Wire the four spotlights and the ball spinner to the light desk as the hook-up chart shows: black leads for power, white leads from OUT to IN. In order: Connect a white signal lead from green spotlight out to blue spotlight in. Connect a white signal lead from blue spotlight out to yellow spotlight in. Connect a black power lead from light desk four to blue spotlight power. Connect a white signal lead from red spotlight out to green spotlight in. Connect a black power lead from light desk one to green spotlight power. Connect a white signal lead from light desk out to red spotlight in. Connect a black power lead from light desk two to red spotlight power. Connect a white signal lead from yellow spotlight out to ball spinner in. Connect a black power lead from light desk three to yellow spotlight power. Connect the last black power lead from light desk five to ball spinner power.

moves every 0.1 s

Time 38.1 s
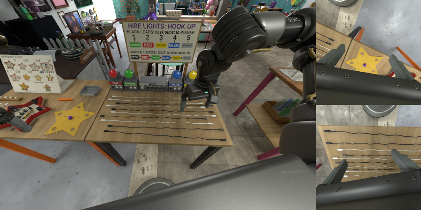C548 R539591326500600500402500480110e599516328 L365588295500600500402500480110e361492238

hold
R500498500 L500498500
R500493500e500493500 L500493500e500493500
R500486500e500486500 L500486500e500486500
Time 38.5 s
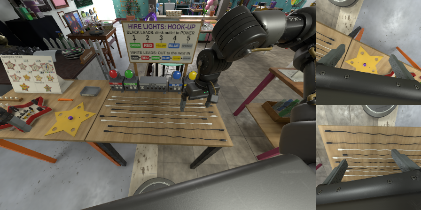C548 R539591326500600500402500480110e599517327 L365587295500600500402500480110e361492237

R500480500e500481500 L500480500e500481500
R501476499e500478499 L501475499e501478499
R500474499e500475498 L501473500e502476498
R500478500e500478499 L500478500e501479500
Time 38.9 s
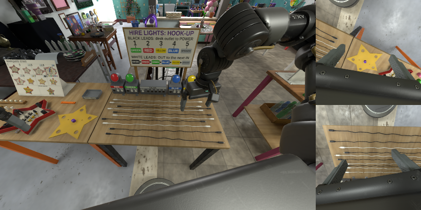C548 R539589326500600500402500480110e599516327 L365585296500600500402500480110e361492237

R500480500e500481500 L500481500e500480500
R500481500e500481501 L500481500e500481500
R500482500e500481501 L500481500e499481500
R500480500e500480500 L500480500e500480500
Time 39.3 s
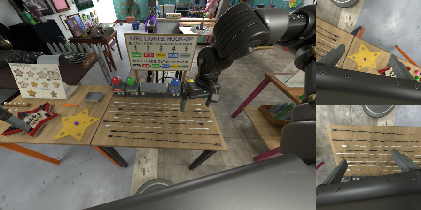C548 R539590326500600500402500480110e599516327 L366586295500600500402500480110e361492237

R500480500e500480500 L500481500e500480501
R500480500e500480500 L500480500e500480500
R500480500e500480500 L500480500e500480500
R500480500e500480500 L500480500e500480500
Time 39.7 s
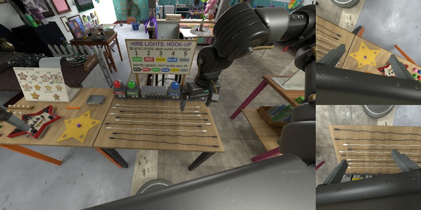C548 R539589326500600500402500480110e599516327 L365586295500600500402500480110e361492237

R500480500e500480500 L500480500e500480500
R500483500e500482501 L500483500e499482501
R501489500e500487502 L500489500e497485502
hold
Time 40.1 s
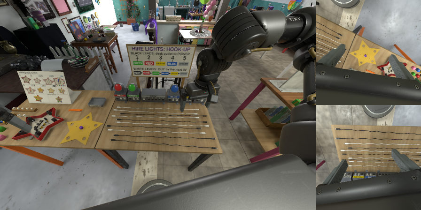C548 R539591326500600500402500480110e599516328 L365588296500600500402500480110e361492238

L500499500
hold
hold
R500499499
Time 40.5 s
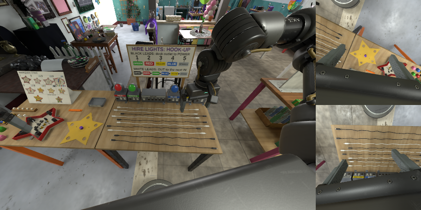C548 R539591326500600500402500480110e599516328 L365587295500600500402500480110e361492238

R499500499500501500500 L501500499
R498503501500505502500e501498498 L502502499501500498500
R496506504501511503500e504494496 L503503499503501495500
R493509506501518505500e505494495 L505505499505501492500
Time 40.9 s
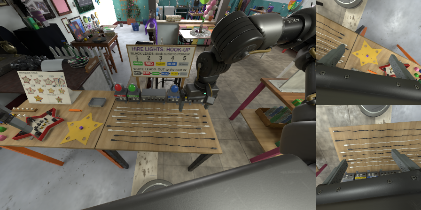C548 R538593327497600501400497491110e600515327 L366588295505600503402505481110e359493235

R491512507501523507500e505494494 L506506498506501491500
R490514509501527509500e507499495 L508507499508501489500
R490515510501530510500 L511508501509502488500
R490515510500531510500 L512508501509502488500
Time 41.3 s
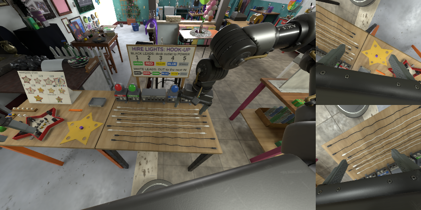C548 R534600331486599506407485532110e603515326 L370592295521597514404524484110e351503226

R489515511499530510500 L513508503508502489500
R489514512498530511500 L513507504508502490500
R489513511498530511500 L513507504509501490500
R489512510498530511500 L514508504509501490500
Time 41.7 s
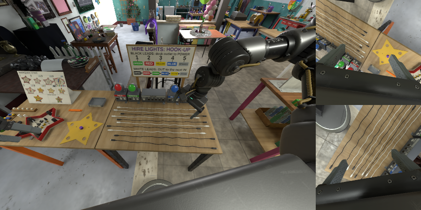C548 R529606336475596512434474570110e605524327 L376595297536590526409540491110e345516217

R489511510497530512500 L514508503508501490500
R488510511496530513500 L514508504508501491500
R488510512496529513500 L515508506508501492500
R488509512496528513500 L515508506507500492500
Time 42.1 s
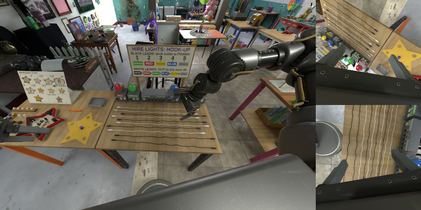C548 R524610341464591521476470592110e608532329 L382599299548580535415552497110e341531212

R488508513495528514500 L515509506506500492500
R488507513494528515500 L516509506506500493500
R487506512494528515500 L516509506505499493500
R487506512494527515500e501514502 L516510506505498494500
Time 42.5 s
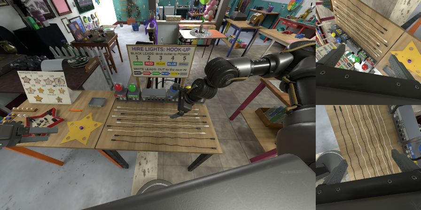C548 R518613346456584530522478595110e609539330 L389603301556571542421561501110e339544210

R487505513495525515500e499511502 L515511506505498495500
R488504513494525516500e499513502 L515511506504498495500
R488503513494525517500e500516502 L515511506503497495500
R488502513493525517500e499516502 L515512506503497495500
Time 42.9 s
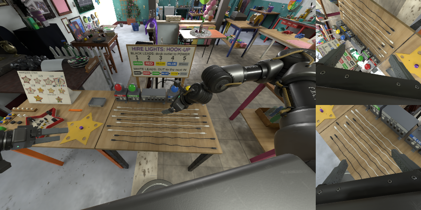C548 R513615352450576541560496580110e608545331 L396608304559565547426567502110e339548210

R488502513493524517500 L515513505502497496500
R488501512493523517500 L514514505502496497500
R489501512493523518500 L514514506501496497500
R490501512493523518500 L514514505501496497500
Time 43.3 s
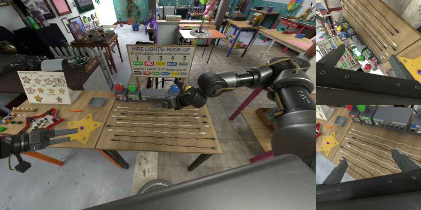C548 R508616358447568551581523554110e607552332 L402614306560561552429571500110e339557212

R490501511493522518500 L514513505501495498500
R491500511493521519500 L513514505500494498500
R492501510492521519500 L513514505500495498500
R494501508493519516500 L511512504500496499500
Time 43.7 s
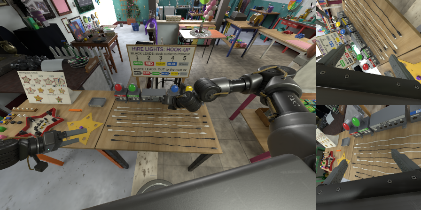C548 R504616362448560561583550522110e605559332 L407620308558559557431573495110e340568213

R495500506495514513500 L508509503500496500500
R497500503497507507500 L504505502
hold
hold
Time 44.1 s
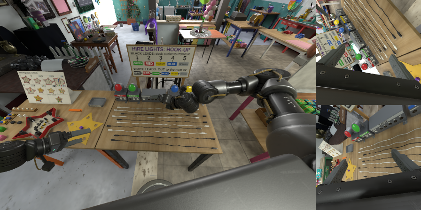C548 R503616364449557564580558512110e603562333 L409622309556559558432573493110e341572214

R500500500500501501500e500498501 L501500500
R499501503498507506500 L503504501500498500500
R498501505495512511500 L506508503500496499500
R497502506493516515500 L509511505501495499500
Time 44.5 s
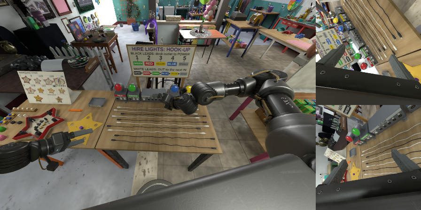C548 R503617365450555567574567500110e602564333 L411624310554558561433573490110e341575214

R497502507492519519500 L510512505501494500500
R498504505491520520500 L509512505500493501500
R499504504491520520500 L509511506500493501500
R499504503490520520500e492513501 L509511506501493501500
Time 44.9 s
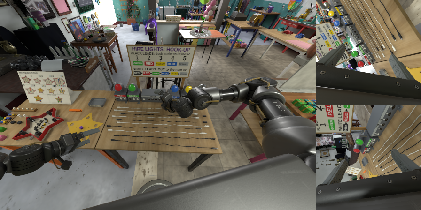C548 R502619367456550574546584471110e600572333 L415629313547558566433573484110e344585216

R500504502490519520500e492511500 L508511506501492501500
R501504501491519519500 L506510506501492501500
R502506500490519519500 L506508506501493501500
R503506499490519520500 L506507507501493502500
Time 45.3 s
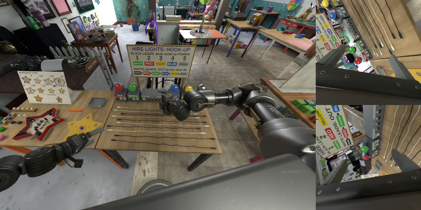C548 R502621368463550579509586450110e597579332 L418634315539558572434572478110e348594217

R503507498490519520500e492538490 L505507507501492502500
R503508496490518520500e489553479 L504507507501492502500
R503507495490518520500e487566469 L503506507501492503500
R504508494490519520500e487566462 L503505507501492503500
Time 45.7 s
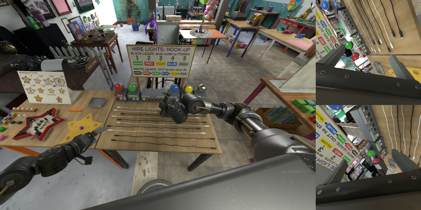C548 R503624366469552580469574440110e593600324 L419636318528558577434570471110e353603219

R505508494490519520500e490551464 L502505507501492503500
R505507493491518520500e493536472 L501505506500492503500
R505505492491518521500e495525478 L501505506500492504500
R504505491491518521500 L500504507500492504500
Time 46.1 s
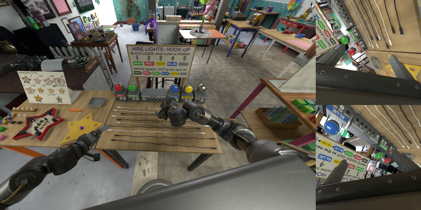C548 R506628363475555580433550445110e589618310 L420639321516559579435567464110e360612221

R504506490491518520500 L500504507500492504500
R504506490491518520500 L500504506499493504500
R504506489491518520500 L500504505498493504500
R504505489492517520500 L500504504498493505500
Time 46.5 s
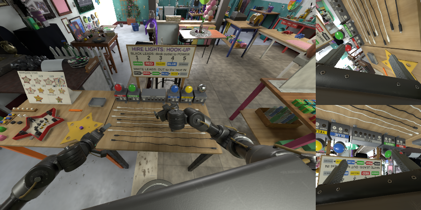C548 R507630359479559578410519462110e587625303 L420640324504561579435562455110e367620224

R504505489492517520500 L501505503497493505500
R505505489492518520500 L501505502496493504500
R504505488492518521500 L501504502496494504500e522516511
R504504489492518521500 L502505501495494505500e515511513
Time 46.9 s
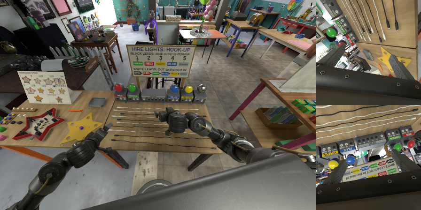C548 R509632354481562576402486487110e588628298 L420643325492565575436555446110e377628226

R504505489492517520500 L503506499494494505500e505503516
R504504489493516518500 L503506498494495504500e505502514
R503503490494514516500 L503505498494496503500e512506509
R503502492495511512500 L503505497495497502500
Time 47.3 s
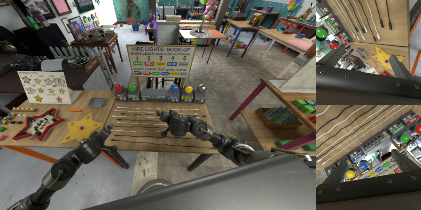C548 R510634349482564574409460512110e588631293 L422645324483571568437546437110e381630232

R502502494496508509500 L504503497496499502500
R501501497498505505500 L502501498
hold
hold
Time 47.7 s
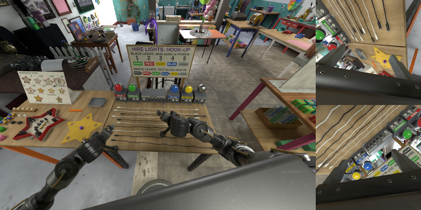C548 R511635348482565574413455518110e588631292 L422646323482573566437543436110e383632233

hold
hold
B507500494
B519500484
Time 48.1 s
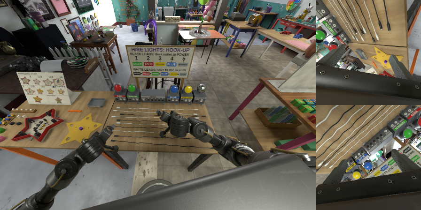C548 R511634349482565574412455518110e588632293 L422645324482572567437544436110e383632233

B532499473
R500503506 B543499464
L500503507 B553498457
R501502503 B559497452
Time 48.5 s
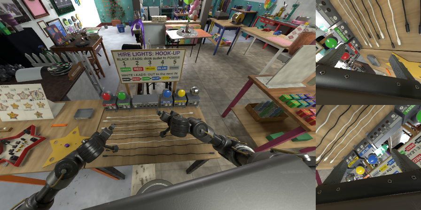C548 R511634348482565574412455518110e588631290 L422646323482572567437544436110e384632227

L502500501 B562497449
B563497449
B561497451
B554498456
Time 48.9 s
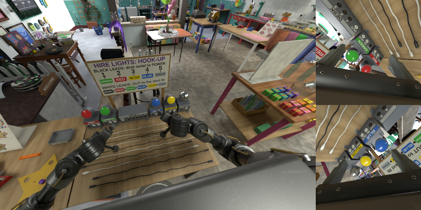C548 R511635348482565574412455518110e588631290 L422646323482573566437543436110e384632228

B546498463
B535499471
B523499482
R500498496 L499498495 B509500493
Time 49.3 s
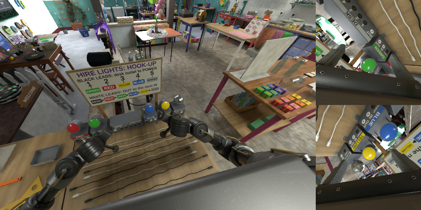C549 R511635348482566573412455519110e588631290 L422646323482573566437543435110e383632231

L499498495
R499497496
hold
hold
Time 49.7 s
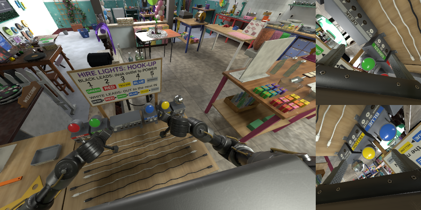C548 R511634348482565574412455518110e588632293 L422646323482572567437543436110e383632233

hold
R503504502499502500497 L496503500499498500497
R506507502497504500487 L490505496498495499487
R510513505494508499500 L483510495495491498500
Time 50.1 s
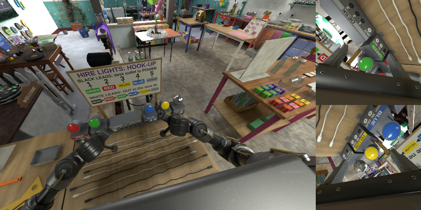C548 R513637349485568572413456524099e588632291 L419648323479574564441542432097e383632232

R513519508492511499481 L477514495493488498490
R516523511491514499500 L472517495492486498500
R518525512491515498489 L470518495492485498489
R517525511491515498500 L470519493492484497500
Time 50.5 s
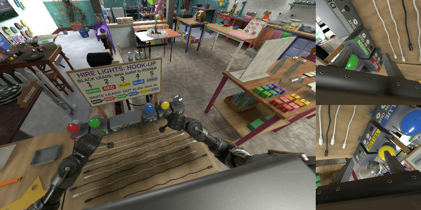C548 R520647354501577564420463546076e584635288 L407655320471582549458535416076e389636228

R517525509490515498490 L469518493492484497489
R517524509490514499500 L470518493492484498500
R518524510490514499489 L470518493492484498490
R517524510491515498500 L470517493492484498500
